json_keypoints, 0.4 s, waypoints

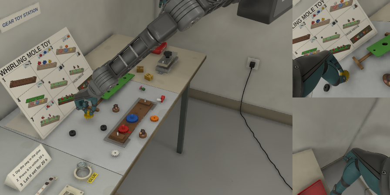R 560 25 200, -1 32 -95, 74 -64 -23, 72, tips 15 -12 123, 16 105 124, 6 44 75, -10 40 66. L 317 792 46, 0 0 -100, -97 -26 0, 2, tips 15 -34 124, 16 -58 125, 7 -44 67, -11 -41 60. Base. Camera -514 1403 862, 52 -61 -59, -75 -66 1
{"right": {"points": [561.7, -13.2, 314.0, 526.5, 54.6, 210.7, 594.2, -4.2, 190.0], "thumb": [15.1, -12.3, 123.0], "index": [15.5, 105.5, 123.8], "middle": [5.9, 43.9, 74.7], "ring": [-10.2, 40.0, 66.1]}, "left": {"points": [317.2, 791.3, 166.2, 306.0, 788.7, 46.3, 327.8, 794.5, 46.2], "thumb": [15.4, -33.7, 123.6], "index": [16.1, -58.5, 125.0], "middle": [6.6, -43.8, 66.9], "ring": [-10.5, -41.2, 59.6]}, "base": [0.0, 0.0, 0.000]}

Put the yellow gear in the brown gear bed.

{"right": {"points": [561.6, -13.2, 314.0, 526.5, 54.7, 210.7, 594.1, -4.1, 190.0], "thumb": [14.9, -12.0, 123.1], "index": [15.7, 105.6, 124.2], "middle": [5.9, 43.9, 74.6], "ring": [-10.2, 40.2, 66.5]}, "left": {"points": [299.7, 761.6, 237.6, 289.3, 760.1, 117.7, 309.0, 763.2, 117.6], "thumb": [16.0, -38.3, 122.3], "index": [16.7, -54.1, 123.7], "middle": [6.5, -43.8, 66.7], "ring": [-10.6, -41.3, 59.6]}, "base": [-0.2, -0.1, 0.000]}
